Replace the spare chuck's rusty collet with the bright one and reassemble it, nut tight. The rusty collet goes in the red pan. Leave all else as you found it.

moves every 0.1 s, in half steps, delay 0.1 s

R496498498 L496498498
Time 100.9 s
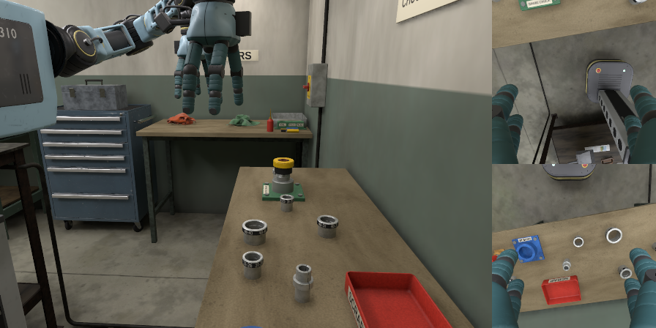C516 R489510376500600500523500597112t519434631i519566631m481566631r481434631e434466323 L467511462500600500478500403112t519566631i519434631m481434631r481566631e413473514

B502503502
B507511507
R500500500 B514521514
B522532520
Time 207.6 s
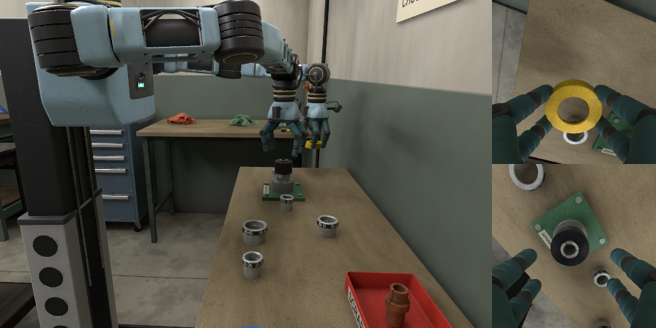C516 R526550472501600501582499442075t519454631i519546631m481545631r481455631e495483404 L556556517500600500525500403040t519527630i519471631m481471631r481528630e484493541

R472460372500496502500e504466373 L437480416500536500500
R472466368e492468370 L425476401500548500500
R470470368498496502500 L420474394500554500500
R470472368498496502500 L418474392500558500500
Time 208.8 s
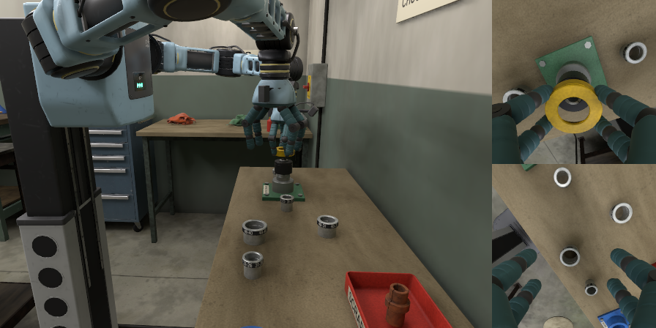C516 R515536418501600501584500446075t519454631i519546631m481545631r481455631e483471349 L527553477500600500456500410040t519527630i519471631m481471631r481528630e484492541

L496500502
hold
hold
hold
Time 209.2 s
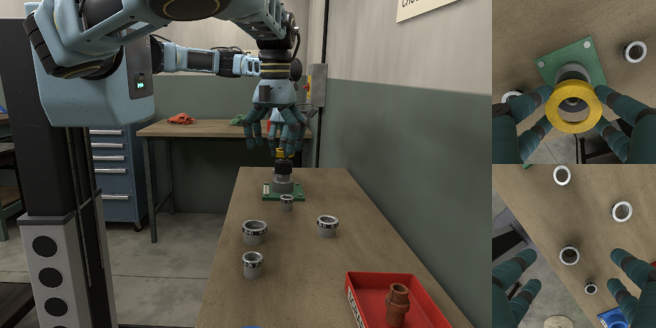C516 R514536418500600501584500446075t519454631i519546631m481545631r481455631e483471349 L527553477501600500456500410040t519527630i519471631m481471631r481528630e484492541

hold
L500500502t499476492i501539482m501539482r501462483
R498500502
hold
hold
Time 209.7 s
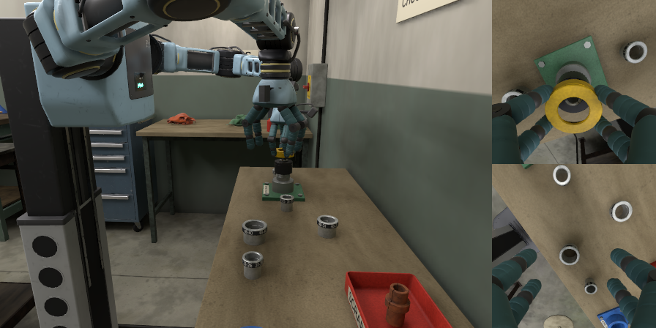C516 R515536418500600500584500446075t519454631i519546631m481545631r481455631e483471349 L527553477500600499456500410040t519527630i519471631m481471631r481528630e484492541

Li501539482m501539482r501462483
Li501539482m501539482r501462483
Li501539482m501539482r501462483
L498506500i501539482m501539482r501462483
L498516500i501539482m501539482r501462483
L498526500i501539482m501539482r501462483
L498528500i501539482m501539482r501462483
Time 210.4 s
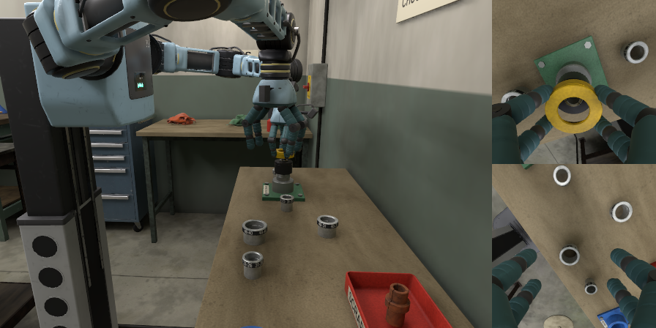C516 R515536418500600500584500446075t519454631i519546631m481545631r481455631e483471349 L527554477501600500456500410040t519527630i519471631m481471631r481528630e484492541

L496528500i501539482m501539482r501462483
L496526500i501539482m501539481r501462482
L498520500i501539482m501539481r501462482
L498512500i501539482m501539482r501462483
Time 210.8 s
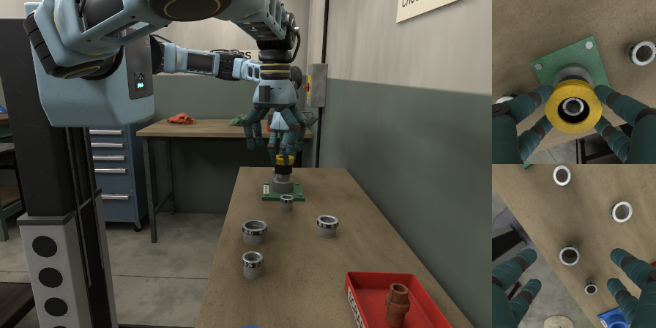C516 R515536418500600500584500446075t519454631i519546631m481545631r481455631e483471349 L527559477500600500456500410040t519527630i519471631m481471631r481528630e484494540

Li501539482m501539482r501462483
Li502539482m501539482r502462483
Li502539482m502539482r502462483
Li502539482m502539482r502462483
Lt499482495i501531489m501531488r501470489
Lt500494499i500511498m500511498r500489498
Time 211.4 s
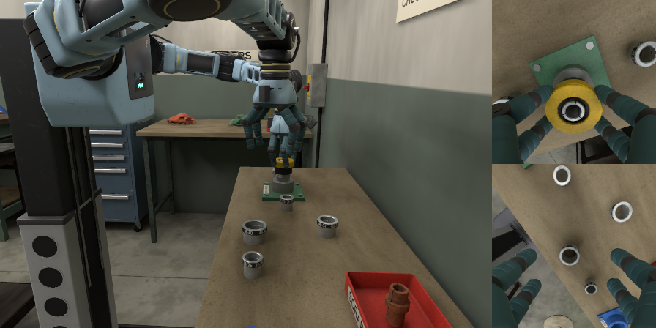C516 R515536418500600500584500446075t519454631i519546631m481545631r481455631e483471349 L527561477501600499456500410040t519528630i519471631m481471631r481528631e484495540

Lt500501500i500499500m500499500r500501500
Lt500503500i500497500m500497500r500503500
L498498500500498500500t500504500i500495500m500496500r500504500
L498484500500494500500t500517500i500483500m500484500r500517500
L500466502500490500500t499522500i500479500m500479500r500522500
L507442513500482500500t499515500i500485500m500484500r500516500
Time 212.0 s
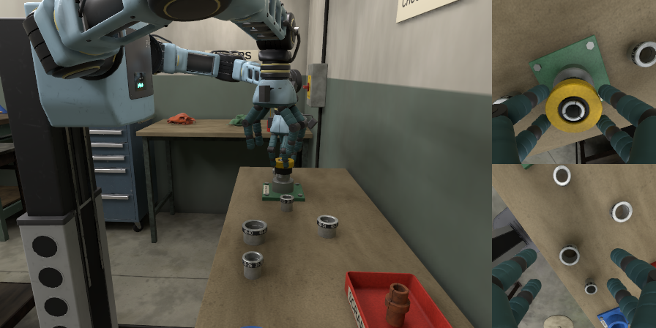C516 R515536418500600500584500446075t519454631i519546631m481545631r481455631e483471349 L527560477500600500457500410056t519536631i519464631m481464631r481535631e484495540

L521424530500474500500m500493499
L540422556500466500500i500498500r500502500
L555432579500460500500
L567444595500456500500
